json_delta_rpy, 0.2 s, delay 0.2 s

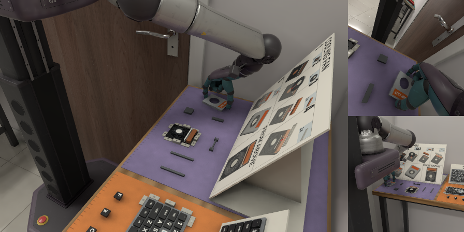R 513 225 14, -1 0 -100, -98 21 1, 50, tips 15 2 124, 15 90 125, 7 44 71, -10 40 62, -22 39 56. Base. Camera 733 -473 498, -38 70 -61, 87 49 2

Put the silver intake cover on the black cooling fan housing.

{"arm": {"position": {"x": 0.3, "y": -1.7, "z": 11.9}, "grip": 0.36}}
